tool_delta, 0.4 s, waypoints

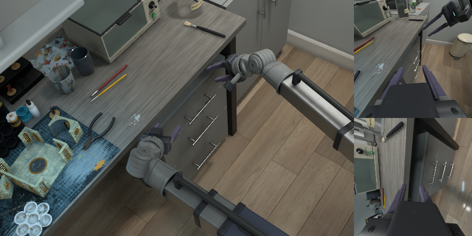R -6 1084 937, -57 68 46, 53 73 -42, 36. L -155 1059 718, 19 57 80, 97 0 -23, 52. Camera 1356, -10 81 58, 99 12 0

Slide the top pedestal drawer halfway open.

R500572566 L420500556500500500500
